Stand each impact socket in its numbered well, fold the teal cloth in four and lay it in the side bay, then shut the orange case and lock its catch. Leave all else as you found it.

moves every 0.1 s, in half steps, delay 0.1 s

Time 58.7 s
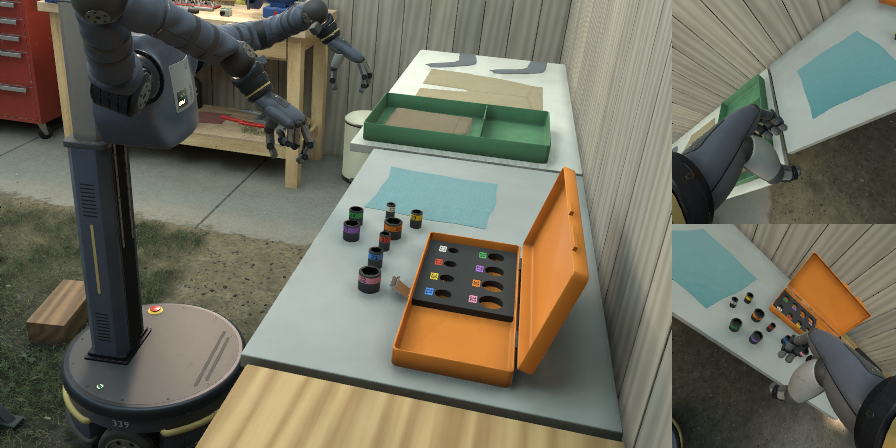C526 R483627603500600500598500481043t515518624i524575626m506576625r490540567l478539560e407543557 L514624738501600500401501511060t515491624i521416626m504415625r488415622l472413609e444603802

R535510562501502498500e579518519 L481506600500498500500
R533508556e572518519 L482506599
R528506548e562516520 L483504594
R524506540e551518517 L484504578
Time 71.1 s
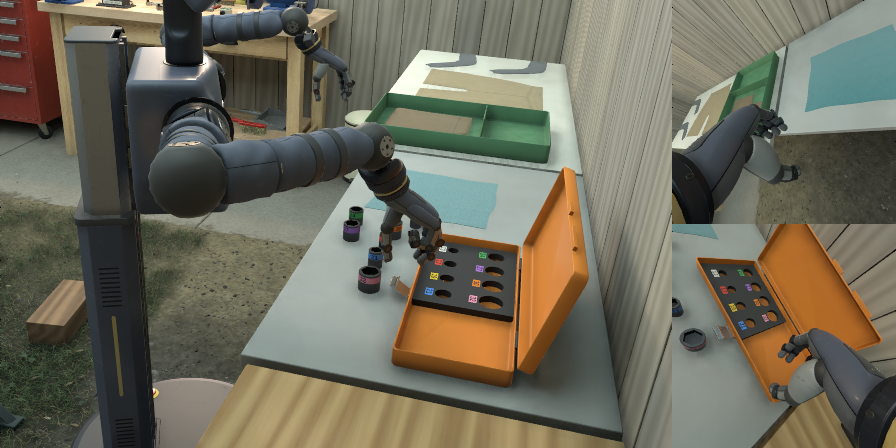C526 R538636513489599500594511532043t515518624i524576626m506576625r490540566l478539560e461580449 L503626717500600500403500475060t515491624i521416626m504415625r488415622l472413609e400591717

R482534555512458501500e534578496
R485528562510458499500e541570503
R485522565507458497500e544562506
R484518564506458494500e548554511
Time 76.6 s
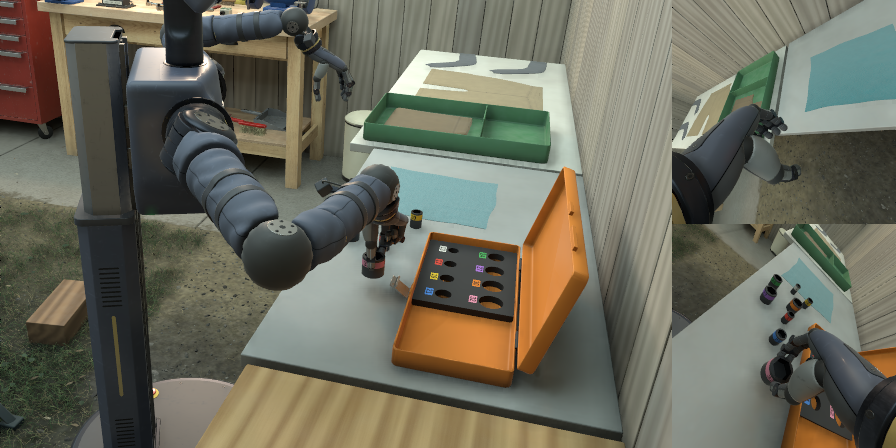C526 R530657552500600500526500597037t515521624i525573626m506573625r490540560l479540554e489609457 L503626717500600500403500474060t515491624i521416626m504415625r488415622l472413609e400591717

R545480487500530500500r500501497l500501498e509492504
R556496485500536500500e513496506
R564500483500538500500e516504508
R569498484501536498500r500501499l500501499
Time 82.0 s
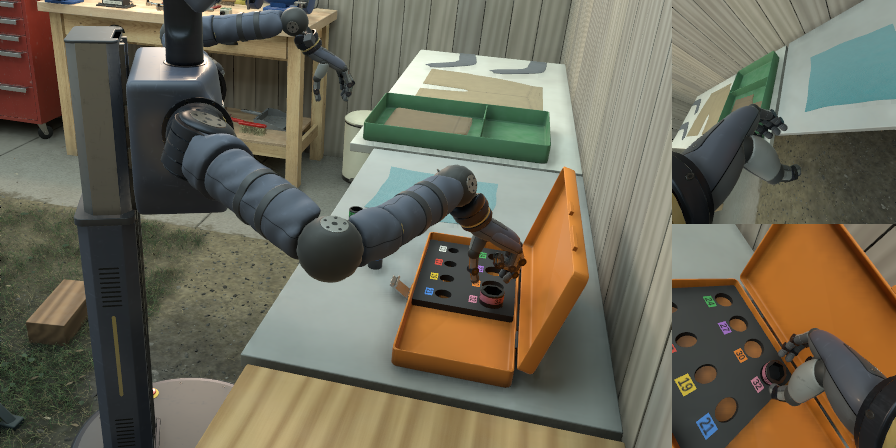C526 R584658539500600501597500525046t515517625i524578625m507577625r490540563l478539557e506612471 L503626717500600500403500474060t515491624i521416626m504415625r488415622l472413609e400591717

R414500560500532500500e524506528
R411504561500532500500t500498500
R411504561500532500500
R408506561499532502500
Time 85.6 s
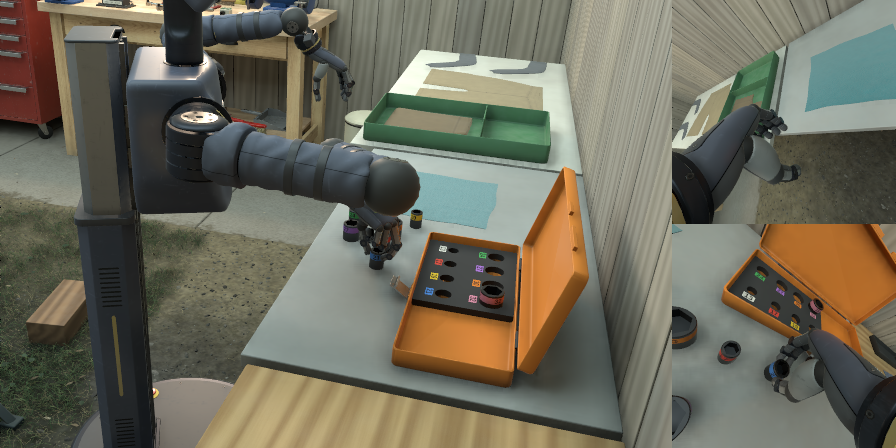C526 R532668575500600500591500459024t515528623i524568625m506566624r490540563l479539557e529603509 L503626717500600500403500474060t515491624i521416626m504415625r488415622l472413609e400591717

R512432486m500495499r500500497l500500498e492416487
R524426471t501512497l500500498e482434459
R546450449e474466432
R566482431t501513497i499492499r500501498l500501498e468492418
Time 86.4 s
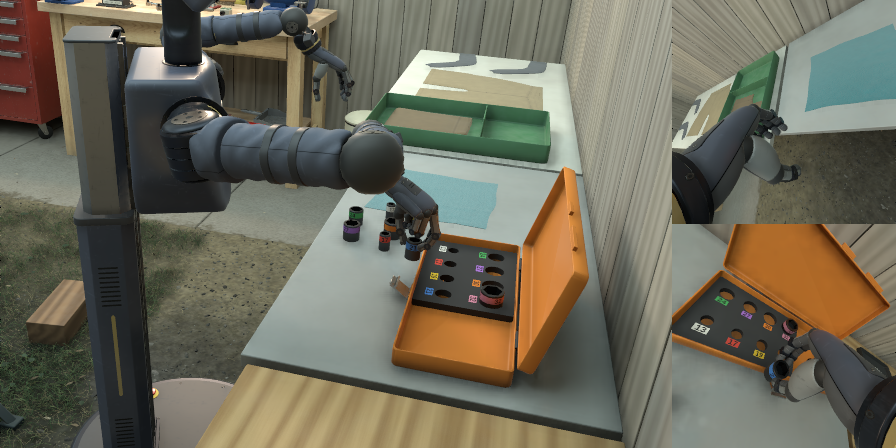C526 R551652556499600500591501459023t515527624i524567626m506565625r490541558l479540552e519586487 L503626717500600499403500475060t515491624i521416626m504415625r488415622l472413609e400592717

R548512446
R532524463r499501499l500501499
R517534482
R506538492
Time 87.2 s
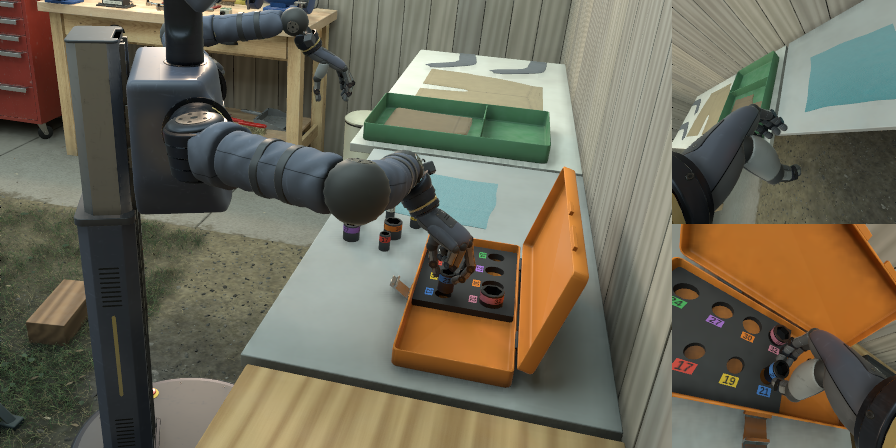C526 R564661543499600500591500459023t515527624i524567626m506565625r490542556l478542551e514593479 L504626717500600500403500474060t515491624i521416626m504415625r488415622l472413609e400591717

hold
hold
R497504498502500497500
R493508500506500494500
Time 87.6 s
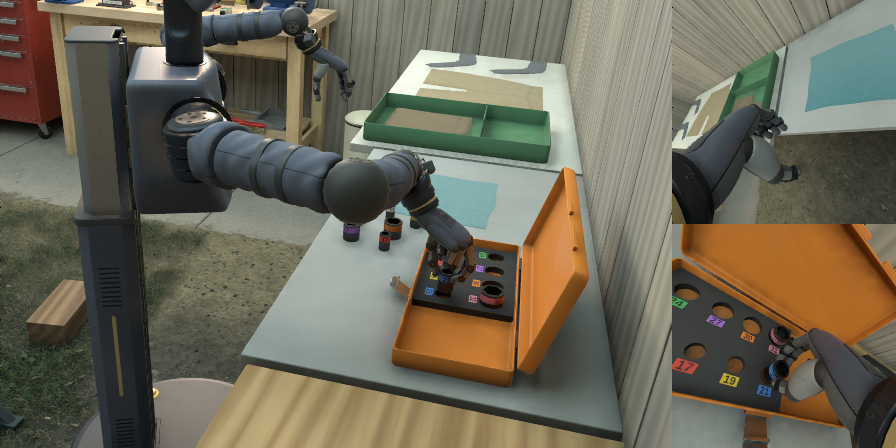C526 R564661543500600500591500459023t515527624i524567626m506565625r490542556l478542551e514593479 L503626717500600500403500474060t515491624i521416626m504415625r488415622l472413609e400591717

R491514499
R497518498
R499520497501500498500
R498518499
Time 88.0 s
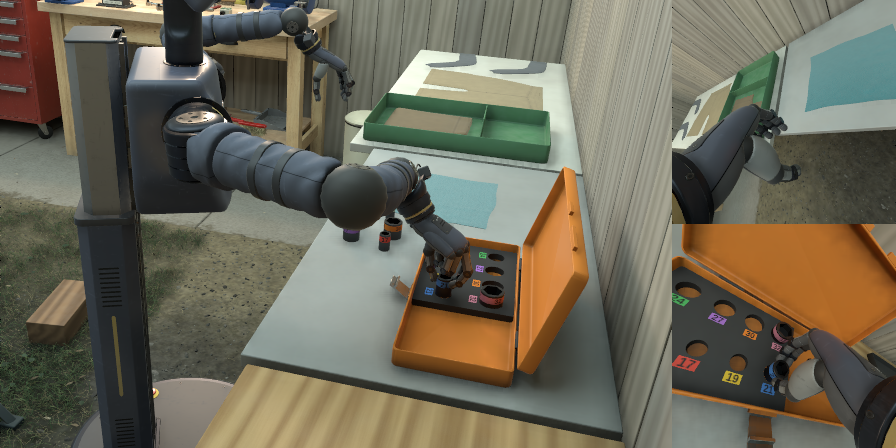C526 R563664544502600502591499459023t515527624i524567626m506565625r490542556l478542551e514595478 L503626717500600500403500474060t515491624i521416626m504415625r488415622l472413609e400591717

R497510498
hold
R498500499
R498500499
Rt500512497i498491497r500501500
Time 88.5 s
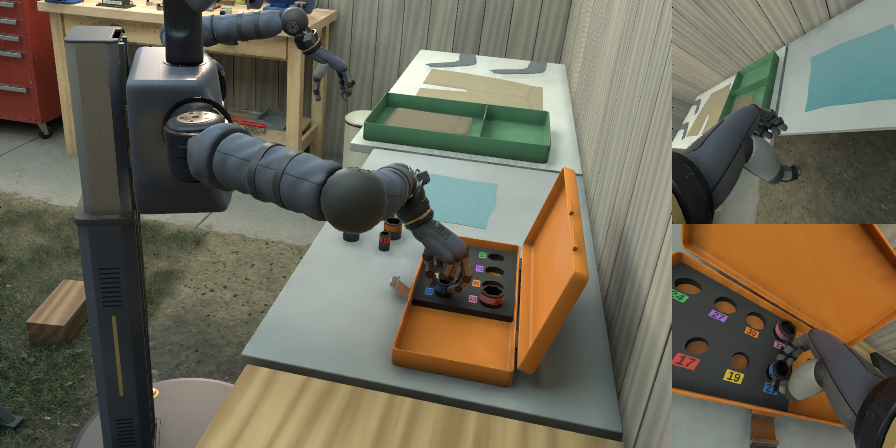C526 R563666544503600503591499459023t515527624i524567626m506565625r490542556l478542551e514596478 L503626717500600500403500474060t515491624i521416626m504415625r488415622l472413609e400591717

hold
Rt500506499i499496499m500498500
Rt501500500i501500500m500500501r500499500
R498500499t501499500i501502500m500502500
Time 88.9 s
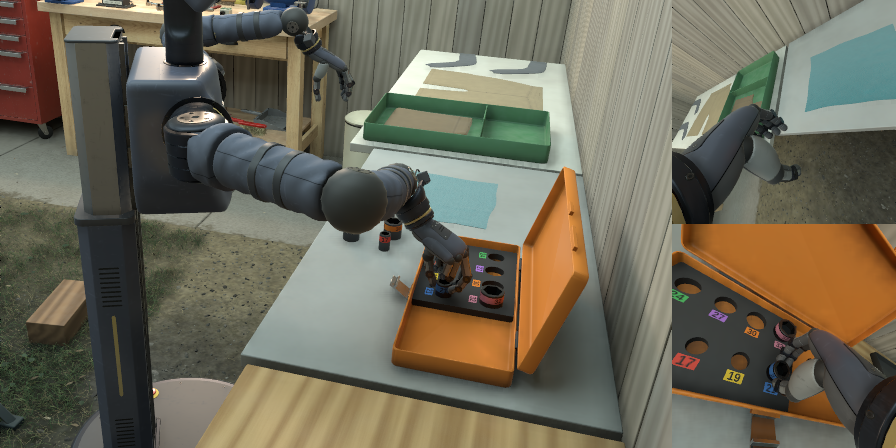C526 R563666543503600503591499459024t514527624i523566625m506565625r490543556l478542551e514596478 L503626717500600500403500474060t515491624i521416626m504415625r488415622l472413609e400591717

Rt501498500i500503500m500503499
Rt500497500i500504500m500504499
hold
Rt500498500i500503500m500502500r500500501l500500501
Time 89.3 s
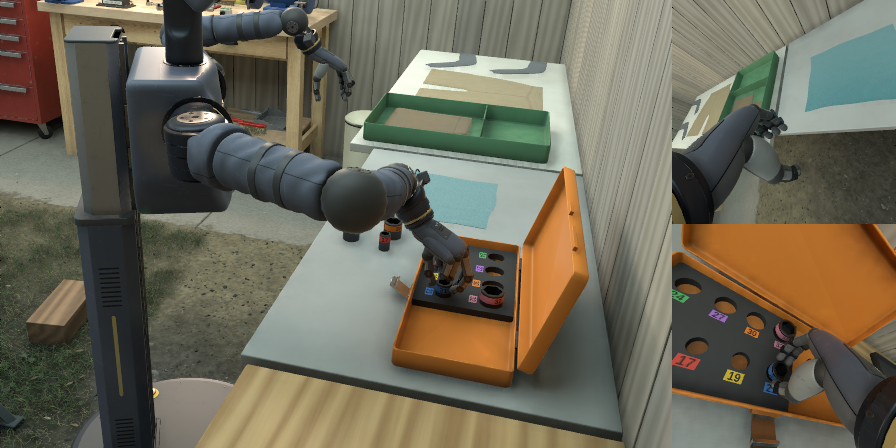C526 R563666544503600503591499459030t515524624i524570625m506568625r490542556l478542551e514596478 L503626717500600500403500474060t515491624i521416626m504415625r488415622l472413609e400591717

Ri500501500m500501500r500500503l500499503
R498490499m500501501r500499503l501497504
R497468498r500499507l501499504e498480499
R492454509500496500500t500498500i500501500m500502500r500499505
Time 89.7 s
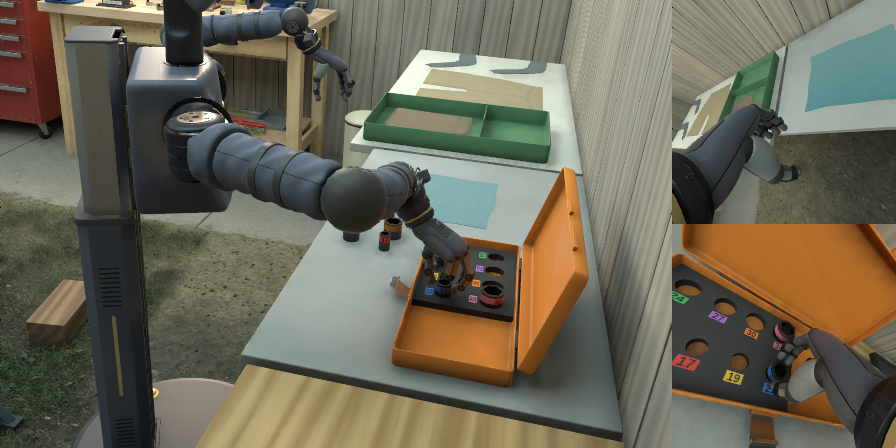C526 R563664543502600503591499459034t515523624i524572626m506571625r490541559l478540554e514596478 L503626717500600500403500474060t515491624i521416626m504415625r488415622l472413609e400591717

R483450525500492500500m500502500r500500504l500500502
R472462549499486502500r500500502l500500502
R465484570499480502500r500500502
R459500583497476501500r500500502l500500502e537492556
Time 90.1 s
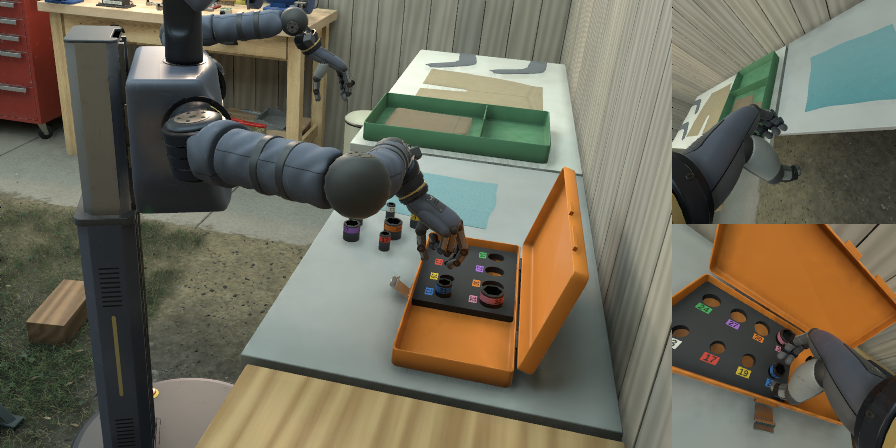C526 R559655551502600503594499467037t514521624i524573626m506573625r490540564l478540557e515591479 L503626717500600500403500474060t515491624i521416626m504415625r488415622l472413609e400591717

R455504585497476501500e537492563
R455502585499474502500e534496561
R455502585499474502500l501500501e532498567
R455502585500476500500e530498573
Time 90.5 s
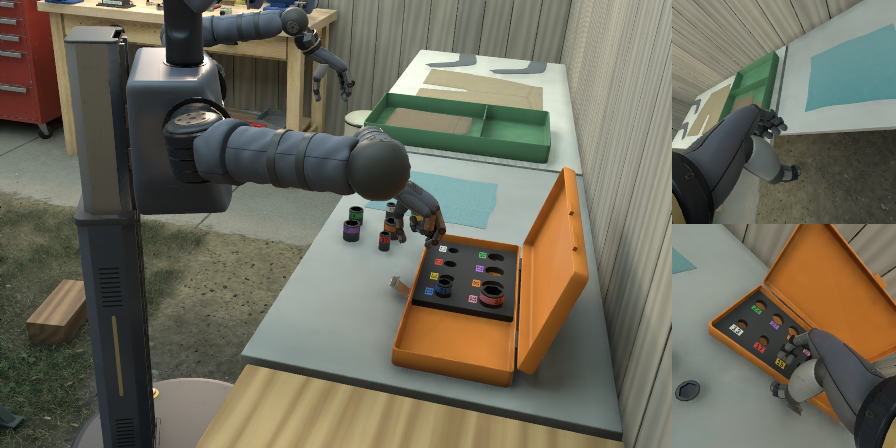C526 R551656568501600501599499483037t514521624i524573626m506573625r490540566l478540558e522590492 L503626717500600500403500474060t515491624i521416626m504415625r488415622l472413609e400592717

R456504584499476502500
R459504579499476502500l500499501
R462504571500476500500
R472510553500482500500
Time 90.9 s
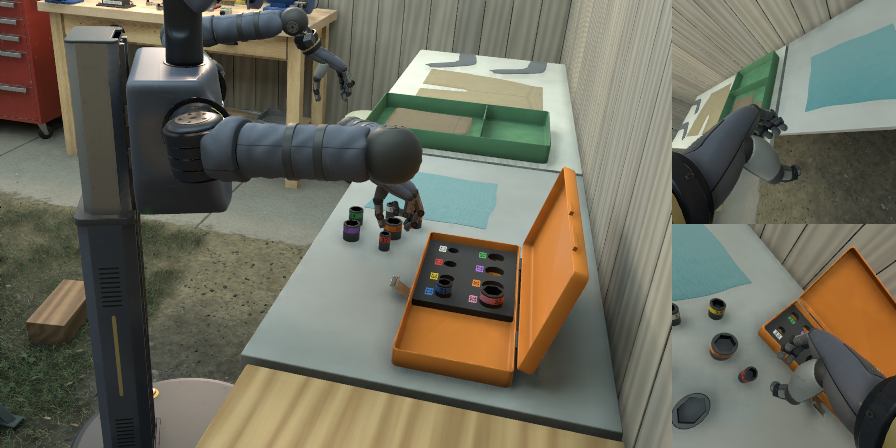C526 R540656589500600500600500504037t514521624i524573626m506573625r490540566l478539559e528590508 L503626717500600500403500474060t515491624i521416626m504415625r488415622l472413609e400591717

R483522529500492500500e508510532
R491524513
hold
hold
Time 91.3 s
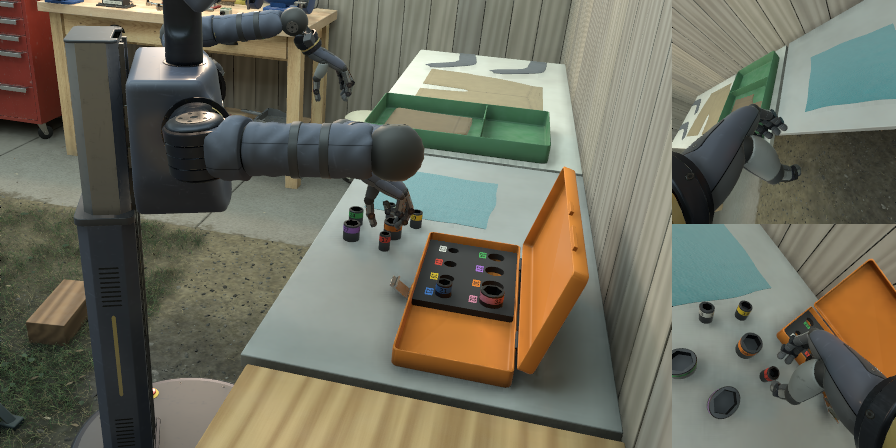C526 R537660596500600499599500510037t514521624i524573626m506573625r490540566l478539560e530592517 L503626717500600500403500474060t515491624i521416626m504415625r488415622l472413609e400591717

hold
hold
hold
R499516497
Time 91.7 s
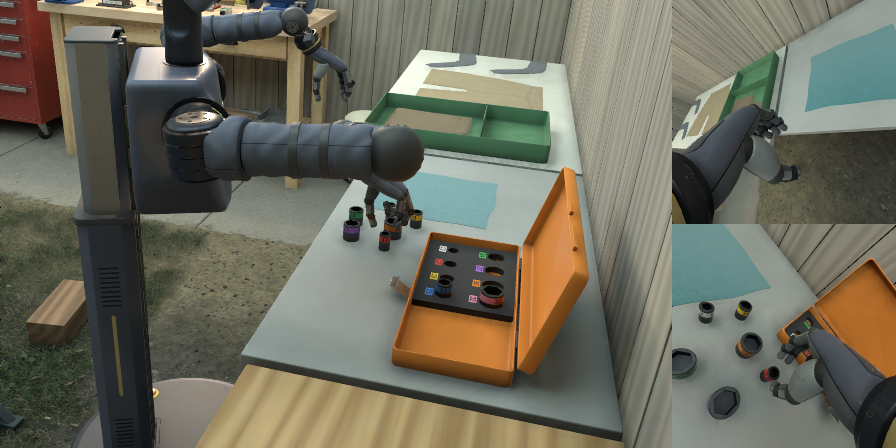C526 R537660595500600499600500510037t514521624i524573626m506573625r490540566l478539560e530592516 L503626717500600500403500474060t515491624i521416626m504415625r488415622l472413609e400591717

R501532496
R499536494
R499530494
R498518496
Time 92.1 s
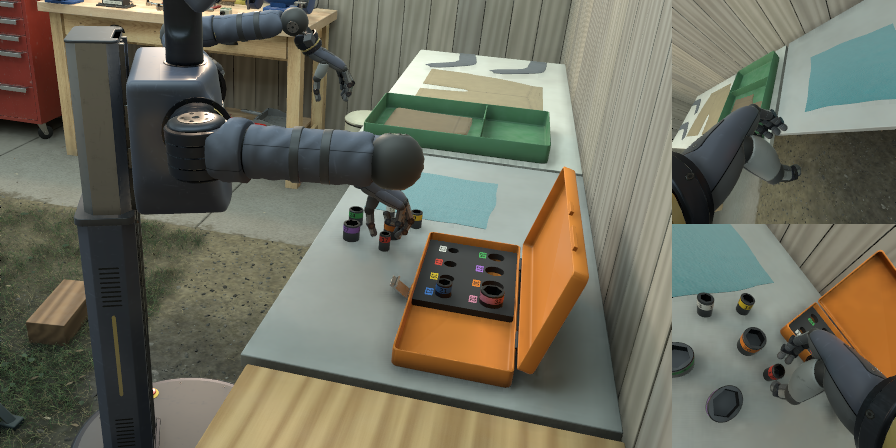C526 R537666595500600499600500510037t514521624i524573626m506573625r490540566l478539560e531595517 L503626717500600500403500474060t515491624i521416626m504415625r488415622l472413609e400591717

R499506497
hold
Rt501504500i500495500m500496500
Rt501512500i500487500m500488500
Ri500487500m500488500
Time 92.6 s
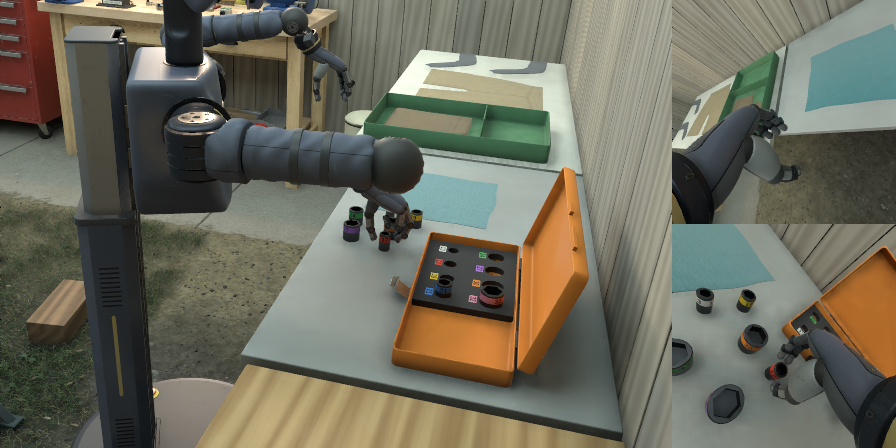C526 R537668595500600499600500510036t515521624i524572626m506572625r490540566l478539560e531597516 L503626717500600500403500474060t515491624i521416626m504415625r488415622l472413609e400591717

Rt500511500i499493500m500489500
Rt500498500i499499500
Rt500504499i499495499m500499499l501500499
Rt501509497i499493498m500498498r500500497l501501498
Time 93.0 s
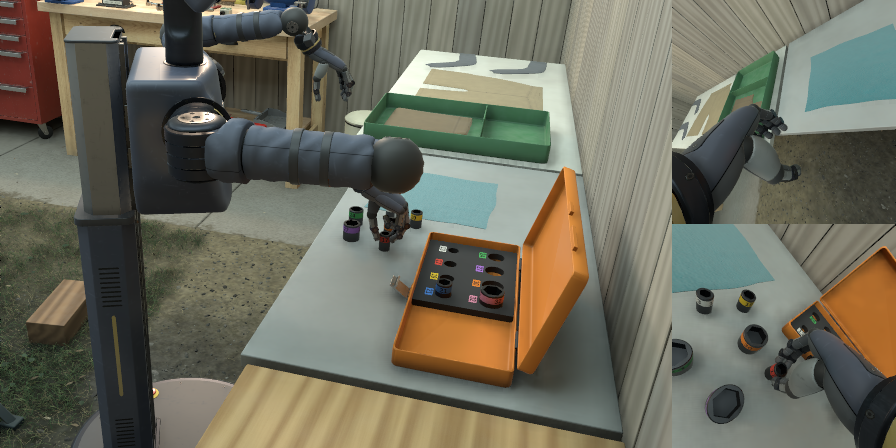C526 R538668595500600500600500510019t515528625i524564626m506561627r490540566l478539560e531597516 L503626717500600500403500474060t515491624i521416626m504415625r488415622l472413609e400591717

Rt501511497l501501497
R498496499t501511497i499493498m500496498r500500497
R498478499r500500497l501500498
R499456497i499492498r500500497l500500498e498466492
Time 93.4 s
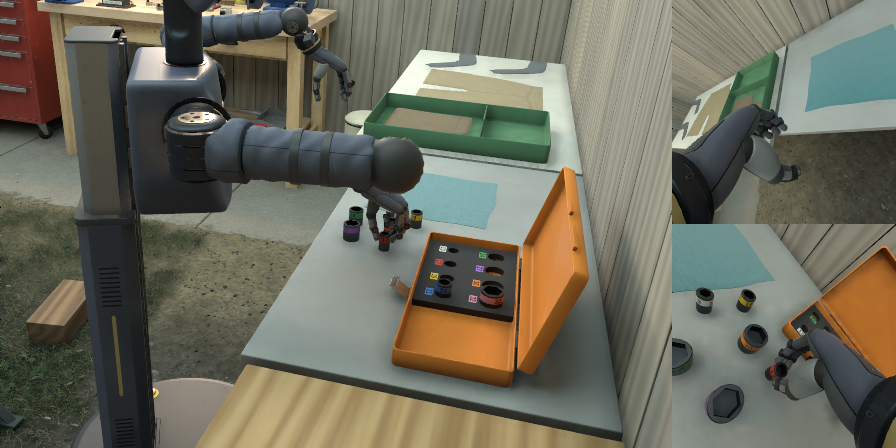C526 R537667595500600499600500510018t515529624i524562626m506561625r490540563l479540557e531597516 L503626717500600500403500474060t515491624i521416626m504415625r488415622l472413609e400591717

R510434492l500500498
R523426484r500500497l500500498
R547450466t502512497m500495498l500501498
R571480451t502513496i498491497r500501497l500501498
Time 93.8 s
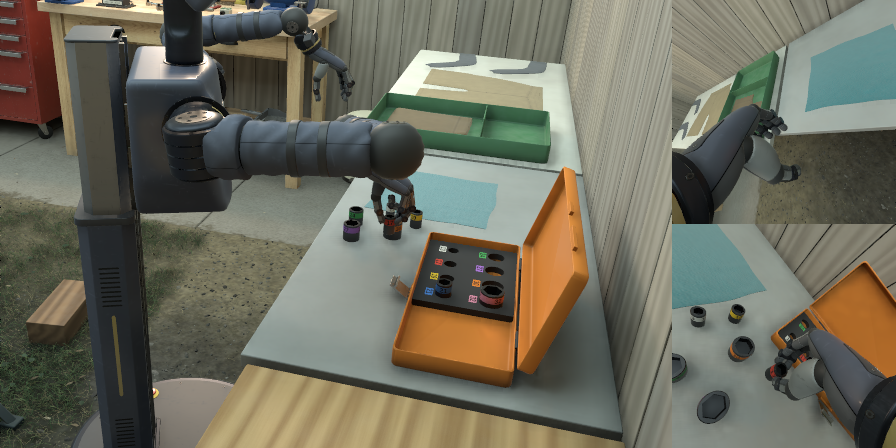C526 R540655593500600499600500510017t515529624i525562626m506561625r490540560l479540555e529589513 L503626717500600499403500474060t515491624i521416626m504415625r488415622l472413609e400591717

R582496446t502514496l500501498
R584500446r500501498l500501498e483498450
R580502445t502513497r500501498
R571504451
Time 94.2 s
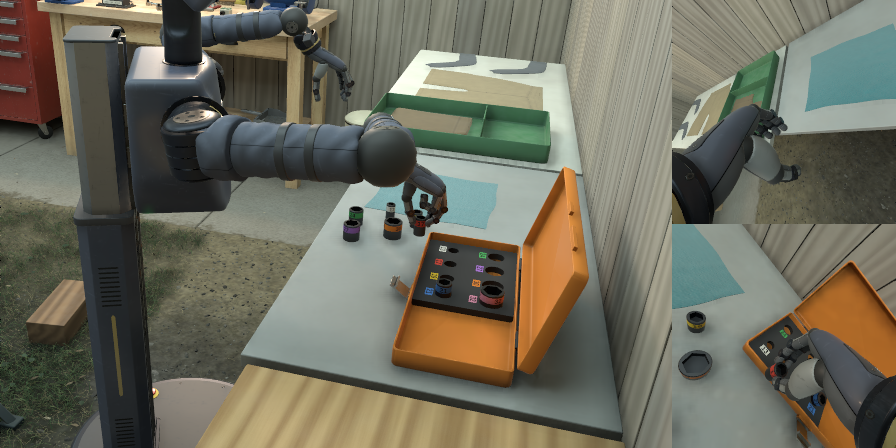C526 R557652583500600499599500510017t515529624i525562626m506560625r490541557l478541552e526588500 L503626717500600499403500474060t515491624i521416626m504415625r488415622l472413609e400591717

R552514465
R532526478r499501499
R515534488
R506536494
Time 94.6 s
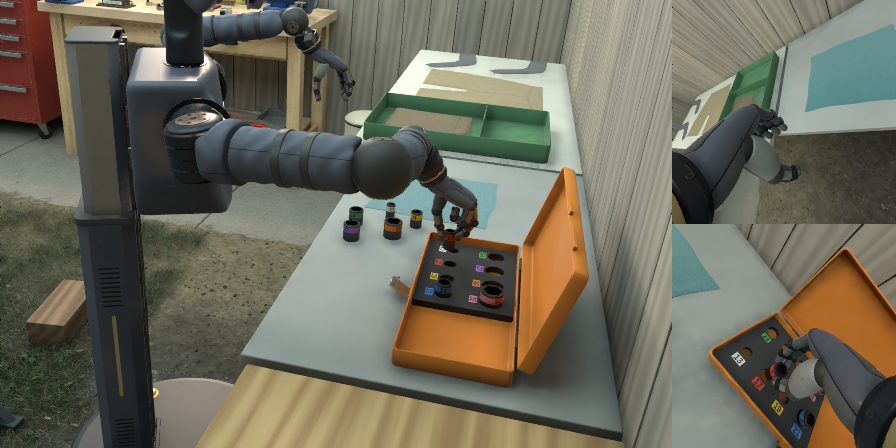C526 R570655575500600499599500510017t515529625i525562626m506560625r490542556l478542551e524591495 L503626717500600500403500474060t515491624i521416626m504415625r488415622l472413609e400591717

R499524497
hold
hold
hold
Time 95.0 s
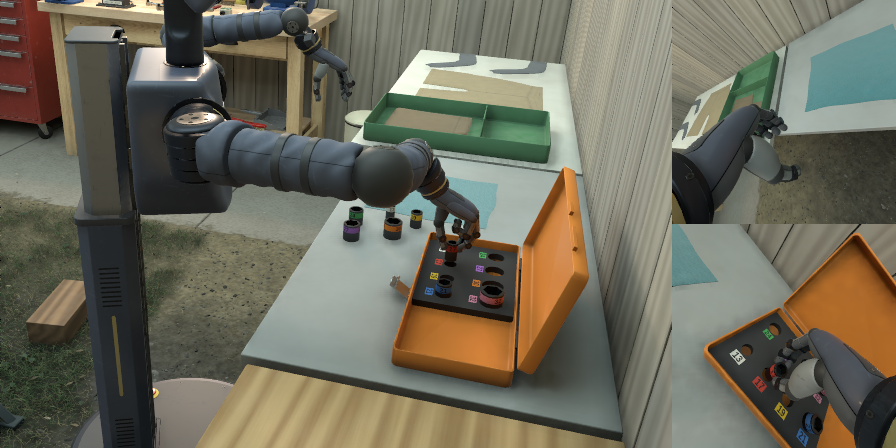C526 R571661574500600500600500510017t515529625i525562626m506560625r489542556l478542551e524593495 L504626717500600500403500474060t515491624i521416626m504415625r488415622l472413609e400591717

hold
hold
R501504496504500501500
R502510494509500501500
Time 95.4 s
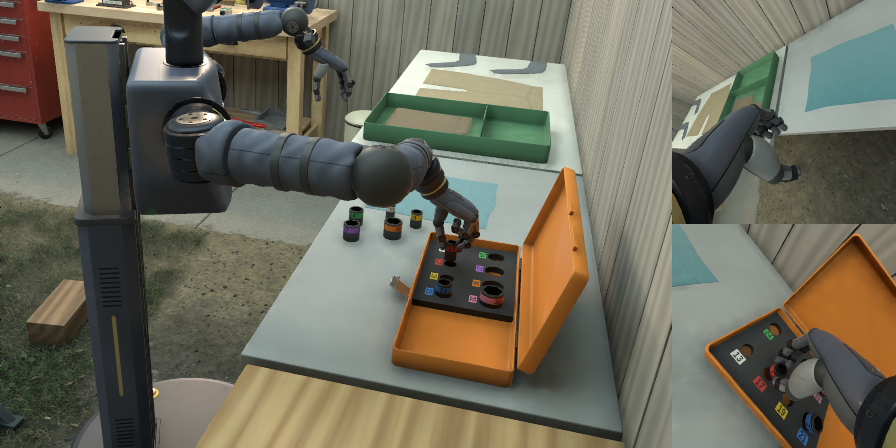C526 R571661574500600500599500510017t515529625i525562626m506560625r489542556l478542551e524593495 L503626717500600500403500474060t515491624i521416626m504415625r488415622l472413609e400591717

R501516496
R499518497e502504504
R498518499
R498518499
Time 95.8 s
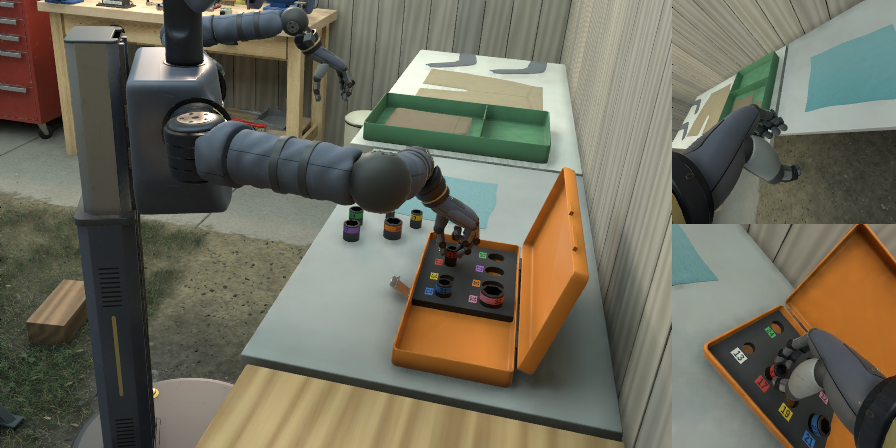C526 R571664574500600503600500510017t515529625i525562626m506560625r489542556l478542551e523595493 L503626717500600500403500475060t515491624i521416626m504415625r488415622l472413609e400591717

hold
Rt503514496r500501500
hold
hold
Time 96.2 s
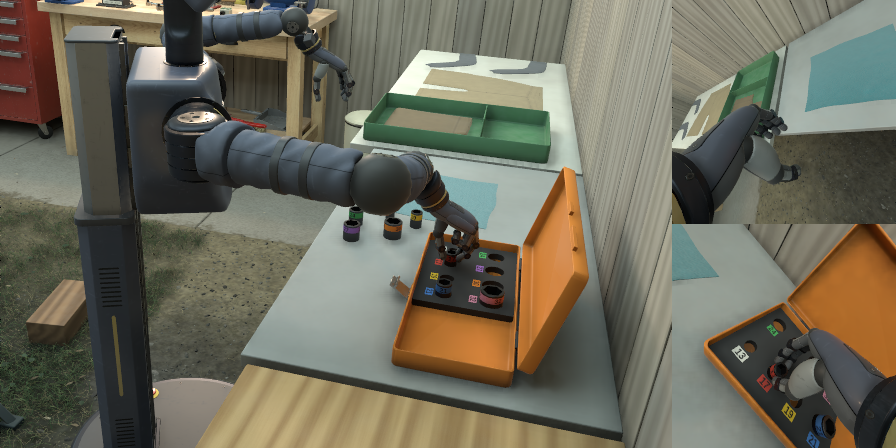C526 R571666574500600503600500510017t515529625i525562626m506560625r490543556l478542551e524596494 L503626717500600500403500474060t515491624i521416626m504415625r488415622l472413609e400591717

R498500499t501507499i499495499m500498500
Rt499500500i500499500m500499500r500499500
Rt499498500i500501500m500501500
Rt500497500i500503500m500503500
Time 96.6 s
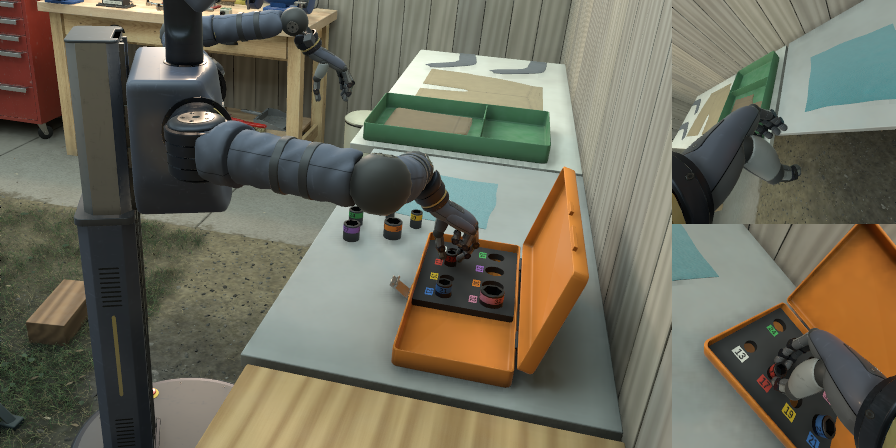C526 R571666574500600503600500510019t515528625i525563626m506561626r490543556l478542551e524596494 L503626717500600500403500474060t515491624i521416626m504415625r488415622l472413609e400591717

Rt500497500i500504500m500504500
Rt500496500i499507500m500506500r500499502l500499501
Rt500498499i499504499r500497503l500499504
Rt500500499m500504500r500499506l500499503
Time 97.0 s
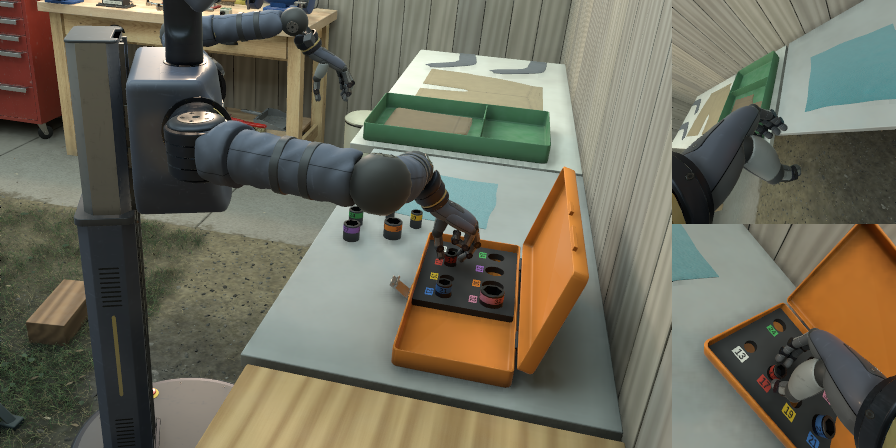C526 R571666574500600503600500510028t515524625i524568626m506566626r490541557l478541552e524596494 L503626717500600500403500474060t515491624i521416626m504415625r488415622l472413609e400591717

Rt500502500l501499505
Rr500500503l501499504
R498490499i500499500r500500502l500500503
R497470498r500500502l500500502
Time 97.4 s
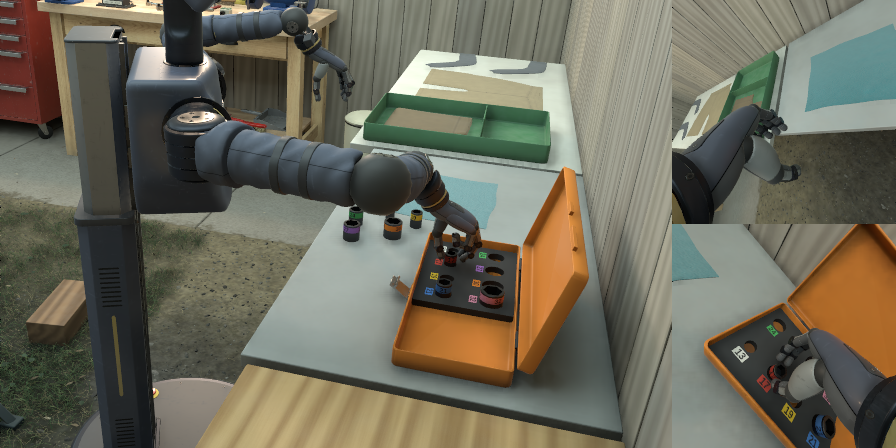C526 R571666574500600503600500510029t515525624i524569625m506569626r490540562l478540557e524596494 L503626717500600500403500474060t515491624i521416626m504415625r488415622l472413609e400591717

R490454508t500492500i500508500m500508500r500500502
R476450525t500487500i500513500m500513500r500500502
R463462545r500500502l501500501e513474535
R450484563497500501500
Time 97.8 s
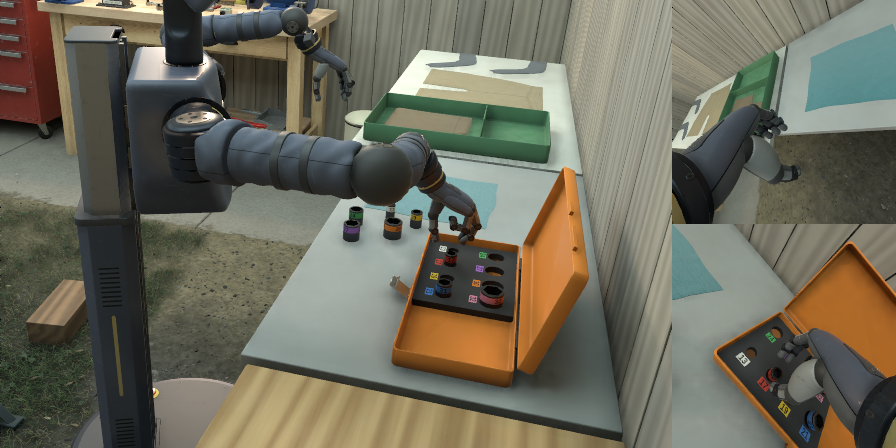C526 R569657576500600503600500510041t515519625i524575626m506575626r490540564l478540559e524592494 L503626717500600500403500474060t515491624i521416626m504415625r488415622l472413609e400591717

R444498573
R443502578497500501500
R443504575
R443504575498500499500e516502583
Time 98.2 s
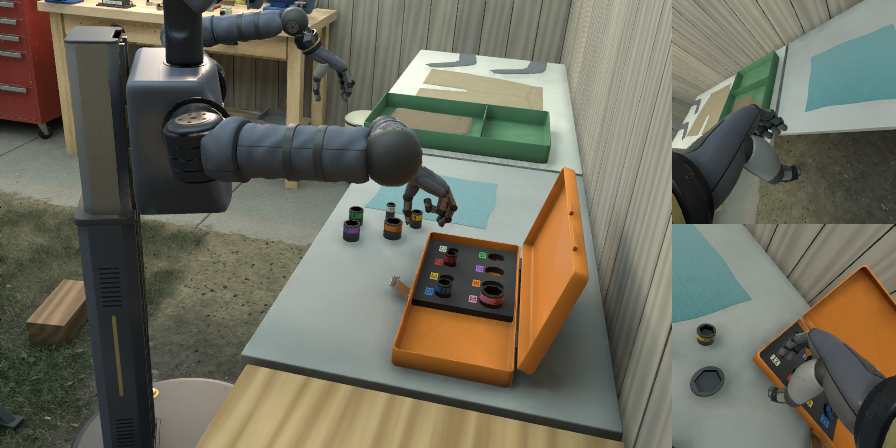C526 R556655594499600501600500510054t515513625i524581625m506582626r490540566l479540560e529590508 L503626717500600500403500474060t515491624i521416626m504415625r488415622l472413609e400592717

R445504571498498499500e511498584
R448504566l500499500e506502581
R458512551498500499500e503506564
R476522529e501514542
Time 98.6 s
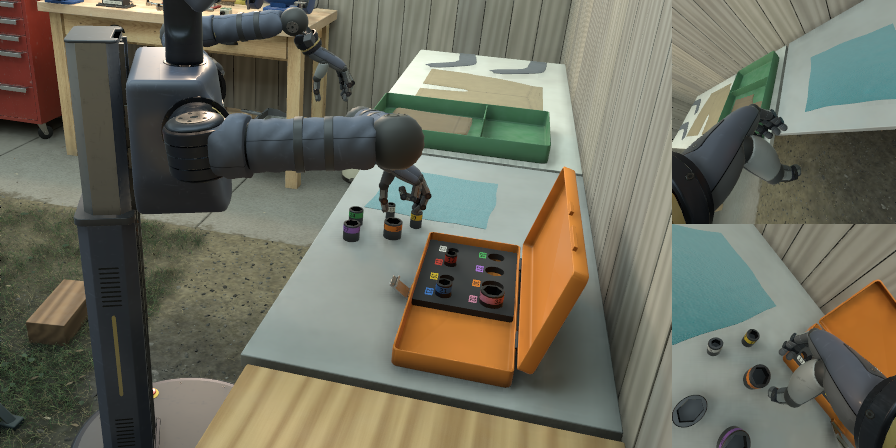C526 R545656610500600500599500511054t515512625i524581625m506582626r490540566l479539560e531590526 L503626717500600500403500474060t515491624i521416626m504415625r488415622l472413609e400591717

R491522511
R498512499
hold
hold
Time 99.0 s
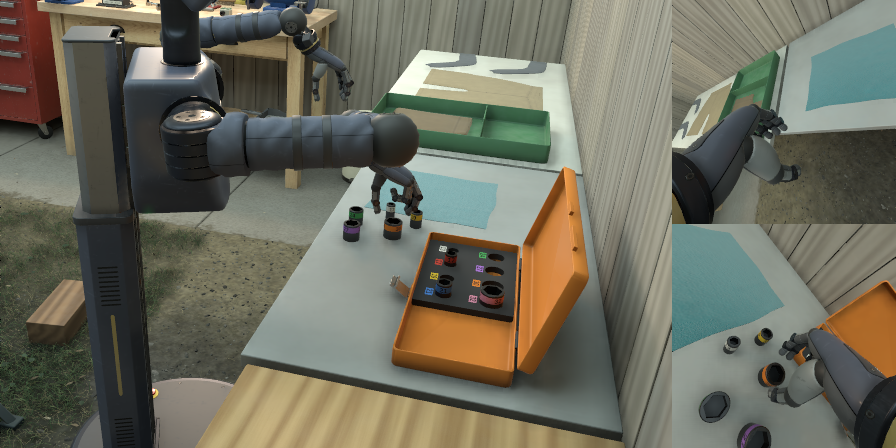C526 R542660613501600499599499510054t515512625i524581625m506582626r490540566l479539560e531593531 L503626718501600499403500474060t515491624i521416626m504415625r488415622l472413609e401592717

R502502494
hold
hold
R500512493
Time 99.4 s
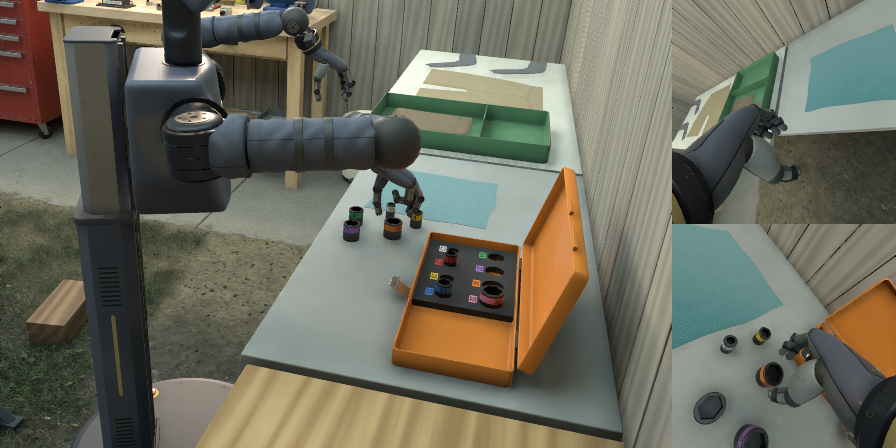C526 R543660612500600500599500510054t515512625i524581625m506582626r490540566l479539560e531593531 L504626717500600500403500475060t515491624i521416626m504415625r488415622l472413609e401592718

R503526488
R501534491
R499532497500500500500
R497520501
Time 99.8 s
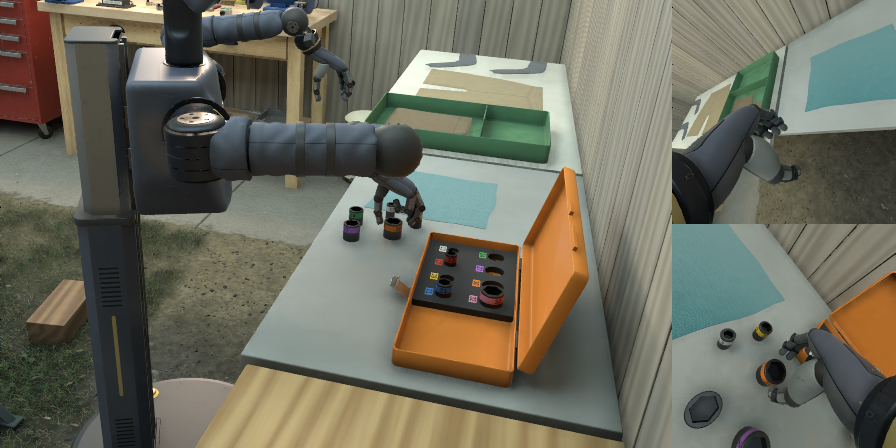C526 R544665610500600499599500510054t515512625i524581625m506582626r490540566l479539560e531596530 L503626717500600500403500475060t515491624i521416626m504415625r488415622l472413609e400592717

hold
hold
Rt500504500i500496500m500495500
Rt500512500i500488500m500488500
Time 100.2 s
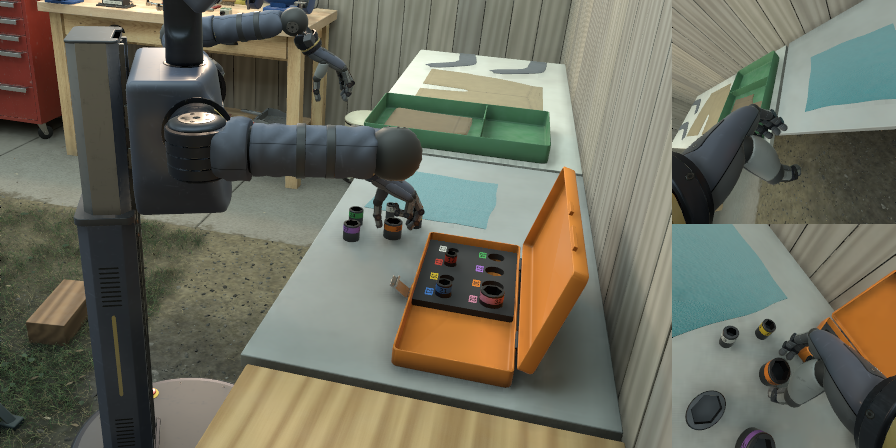C526 R543668611500600499599500510054t515512625i524581625m506581626r490540566l479539560e532597531 L503626717500600500403500474060t515491624i521416626m504415625r488415622l472413609e400592717

Ri500488500m500487500
Rt500512500i500489500m500492500
Rt500498500i500499500m500494500
R501502496t501508498i499496499m500497498r500500499
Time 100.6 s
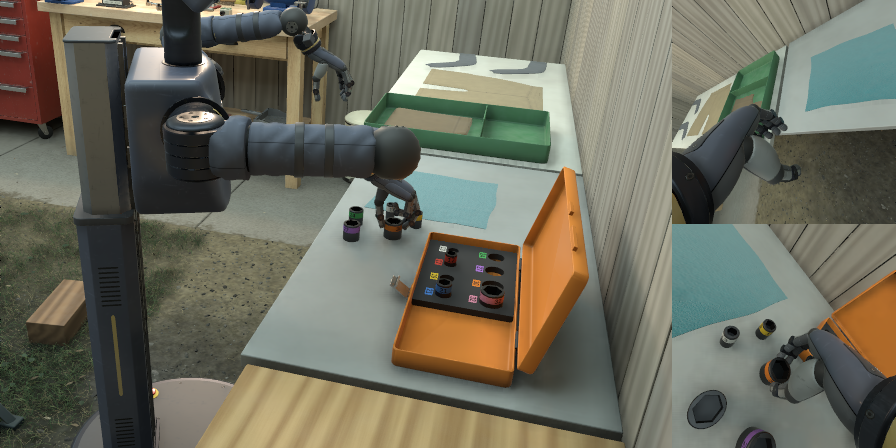C526 R543667611500600499599500510036t514520625i524571626m506570626r490540566l479539560e532597531 L503626717500600499403500474060t515491624i521416626m504415625r488415622l472413609e400592717

Rt502517496i498492498m500493497r500500497l501500498
Rt502524493i498489497m499492496
R501496496t502523494m499491497r500500497l501501497
R501478496t502523494i499487497m499490497r500500497
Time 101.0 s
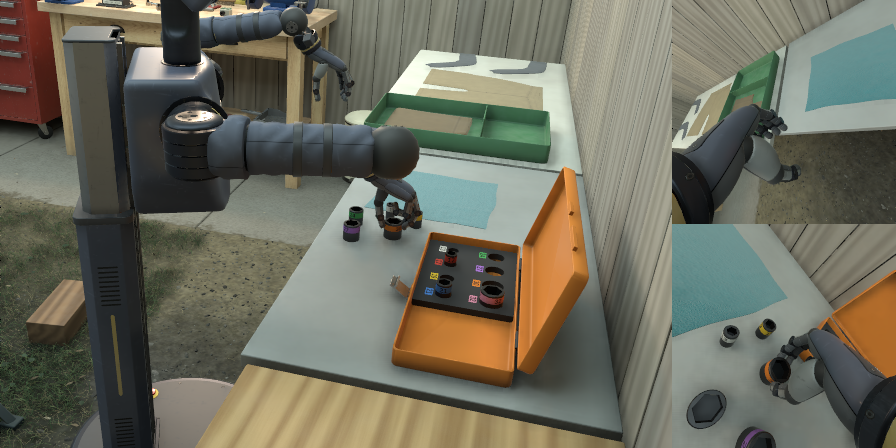C526 R543668611500600499599500510034t515521624i524571626m506569625r490540564l479539558e532597530 L503626717500600499403500474060t515491624i521416626m504415625r488415622l472413609e401592718

R502454497l501500497
R508432488r500500497l500500498e497456493
R517422475e496452478
R534446453r500501497l500500498e495470451
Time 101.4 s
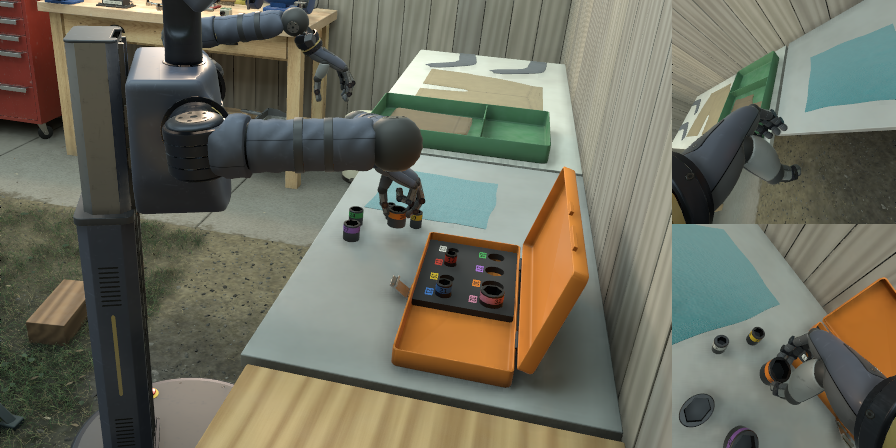C526 R545657609500600499599500510033t515522624i524571626m506569625r490540560l479539555e531592528 L504626717500600500403500475060t515491624i521416626m504415625r488415622l472413609e401592717

R550478432e492490432
R558494421r500501498l500501498e489498427
R561496420e485498425
R561498420e484504431
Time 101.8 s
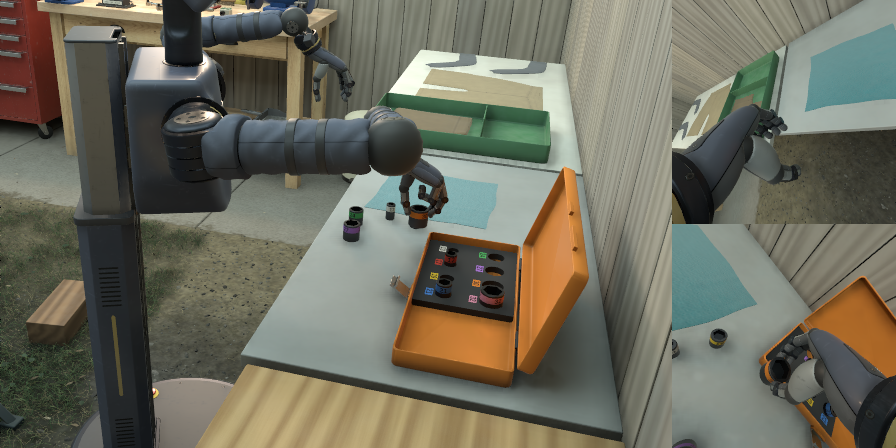C526 R557652594500600499599500510033t515522624i524571626m506569625r490541558l479540553e529588513 L503626717500600500403500474060t515491624i521416626m504415625r488415622l472413609e400591717

R561498420t501522494r500501499l500501499e481506434
R557498422e480506441
R557496422e478502447
R560496422r499501499l500501499e480504455
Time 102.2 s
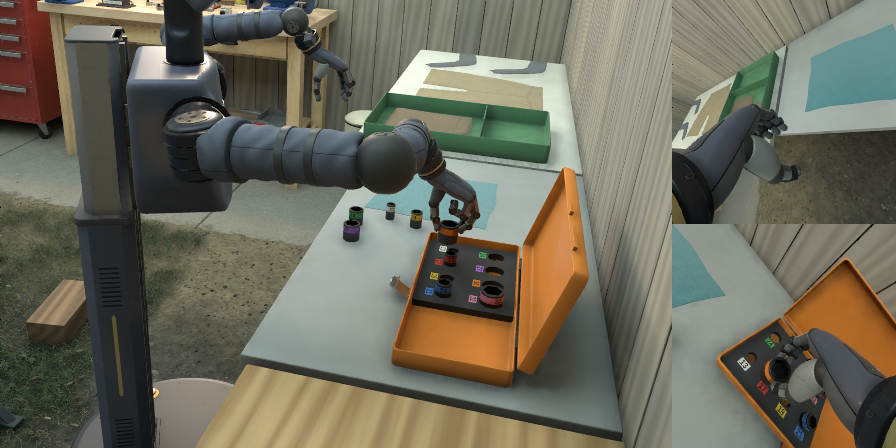C526 R569652579500600499599500510033t514522624i524571626m506569625r490542557l478541552e525589498 L504626717500600500403500474060t515491624i521416626m504415625r488415622l472413609e400591717

R560498422e480508458
R556500424e483508467
R551502431e486508474
R538512446e493512486
